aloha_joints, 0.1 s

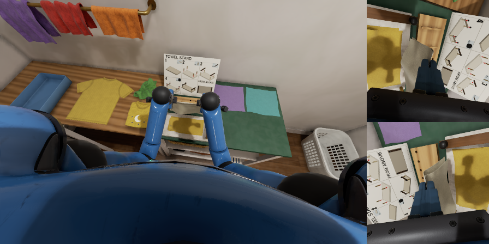R joints -28 9 125 -14 -106 -69, 499 -57 234, 51 0 -86, -86 1 -51, 2. L joints -14 5 130 -7 -106 -80, 500 137 234, 50 0 -87, 87 0 50, 2. Torso joints 719. Base. Head 8 64. Camera 91 6 824, 43 6 -90, 14 -99 0
[-0.246, 0.090, 2.278, -0.128, -1.855, -1.396, 0.02, -0.484, 0.156, 2.188, -0.249, -1.856, -1.212, 0.02, 0.719, 0.000, 0.000, 0.000, 0.139, 1.118]

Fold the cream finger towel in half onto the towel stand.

[-0.244, 0.092, 2.205, -0.121, -1.802, -1.388, 0.03, -0.464, 0.154, 2.123, -0.229, -1.804, -1.209, 0.04, 0.719, 0.000, 0.000, 0.000, 0.139, 1.118]
